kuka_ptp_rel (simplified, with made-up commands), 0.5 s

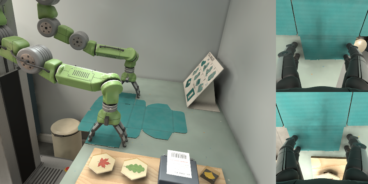R joints 1 0 57 27 32 -103 30, 531 -202 835, -4 0 -100, 100 3 -4, 126, tips 18 -74 147, 18 75 146, -18 75 146, -18 -74 147. L joints 10 -2 58 28 32 -104 23, 519 278 835, -4 0 -100, -100 -2 4, 126, tips 18 74 147, 18 -74 147, -18 -75 146, -18 74 147. Torso joints 801. Base. Camera 727 -888 1381, -11 91 -41, 99 15 7

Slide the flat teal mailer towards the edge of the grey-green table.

R: PTP_REL {A1 0.18, A2 -6.62, A3 3.75, A4 3.00, A5 0.24, A6 -0.21, A7 0.14}
R: SET_index({index_x 0.0, index_y -1.1, index_z 0.1})
L: PTP_REL {A1 0.52, A2 -6.79, A3 3.59, A4 3.30, A5 -0.05, A6 0.11, A7 -1.34}
SET_torso({t1 6.8})
